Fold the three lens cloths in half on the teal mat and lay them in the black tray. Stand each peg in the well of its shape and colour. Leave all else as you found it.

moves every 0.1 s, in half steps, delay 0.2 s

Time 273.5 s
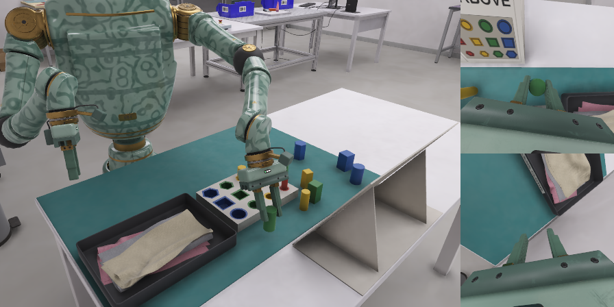C529 R408614431512594468532466412039e349605475 L529632418522589460412500452029e516562508

L481490576503484501500e542476545
L481502572503488501500e532484538
L483508562502492499500e526492534
L489512544500494500500
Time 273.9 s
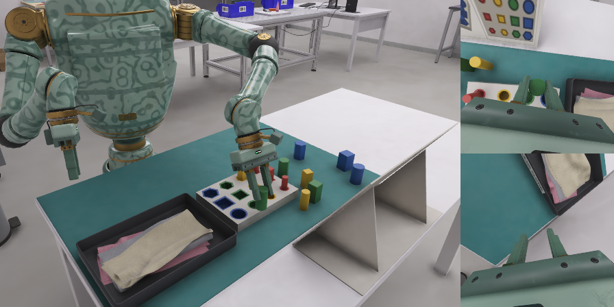C529 R408614431512594468532466412039e349605475 L524629434526589462418500443029e528556519

L495512524
L496508511
L499502503
hold
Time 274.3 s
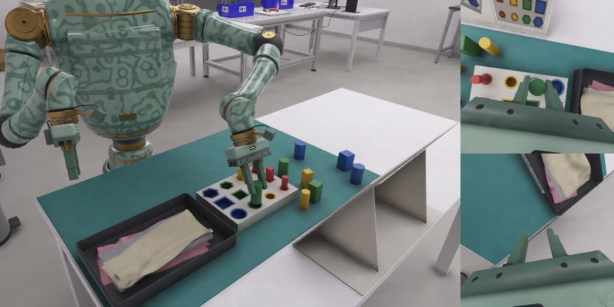C529 R408614431512594468532466412039e349605475 L522631442527589463420500440029e532556524

hold
L498502501
L496506502
L496508502
L499508503
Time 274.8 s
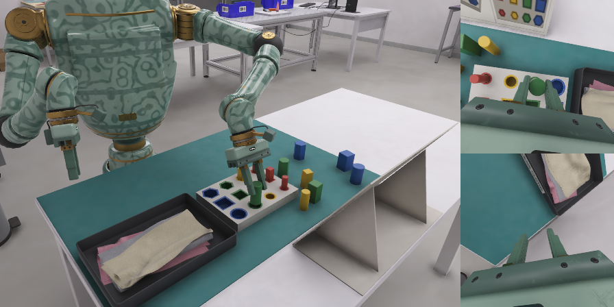C529 R408614431512594468532466412039e349605475 L522632442527589463420500440029e531556524

L501508502
L501508502
L498506501
L498506501
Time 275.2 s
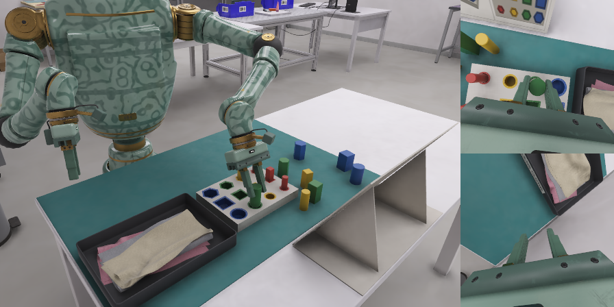C529 R408614431512594468532466412039e349605475 L522634442527589463420500440029e531557524

hold
hold
hold
L500504500
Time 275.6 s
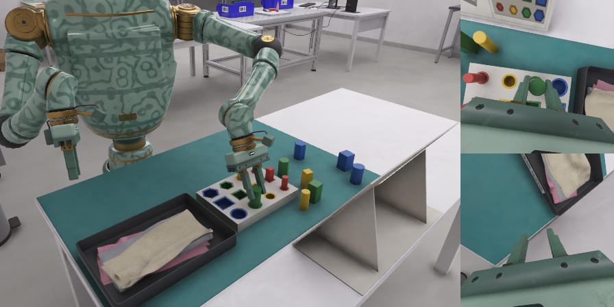C529 R408614431512594468532466412039e349605475 L522635442527589463420500440029e531558524

L500512500
L498516501
L498514501
L501510502
L501506502
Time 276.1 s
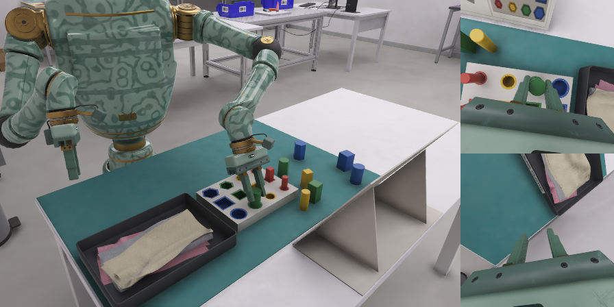C529 R408614431512594468532466412039e349605475 L522637442527589463420500440029e530559524

hold
L498502501
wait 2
L500502500500500500513
hold
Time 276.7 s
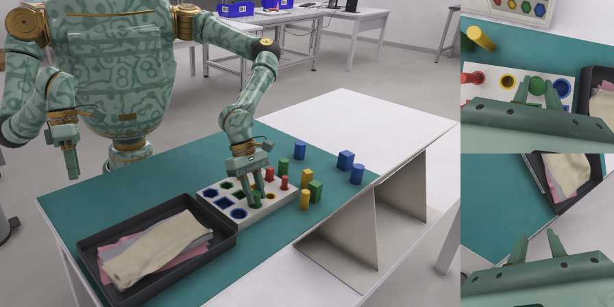C529 R408614432512594468532466412039e349605475 L522639442527589463420500440029e530560523

hold
hold
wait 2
L499490503
L499478503
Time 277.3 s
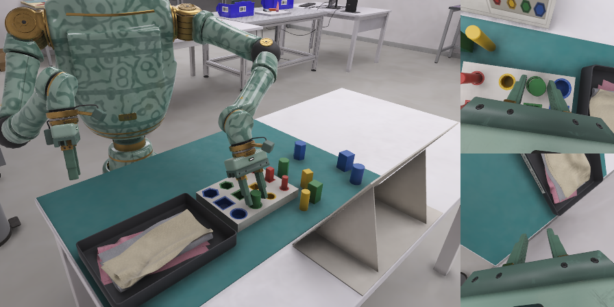C529 R408614431512594468532466412039e349605475 L522639442527589463420500440042e530560523

L500466500
L500460500
L503458501
L510462502503500501500
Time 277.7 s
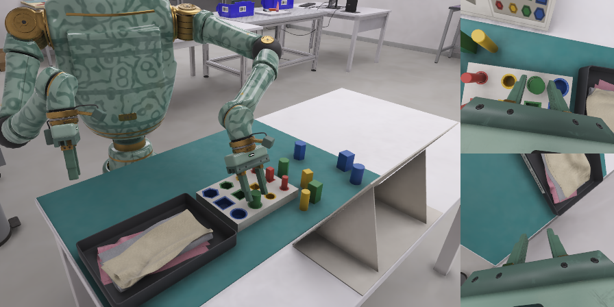C529 R408614431512594468532466412039e349605475 L522635442527589463420500440042e531559524

L531474506503502503500
L553484507504502505500e513484519
L570494511506502504500
L573500512506504504500
